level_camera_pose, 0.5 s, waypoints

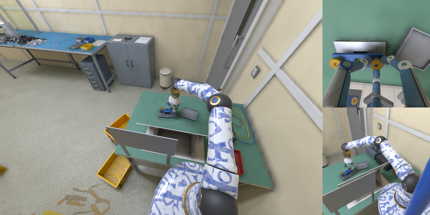R 99 698 596, 0 100 0, 84 0 -54, 24, tips 0 -20 146, 18 10 146, -17 10 146. Base. Head 11 49. Camera 767, 0 75 66, 100 0 0
R525674399500600500584500446024t500500500i500500500m500500500 B500500500 E500500

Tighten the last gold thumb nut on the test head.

R525674399500600500598500520032t500496500i504502500m496502500
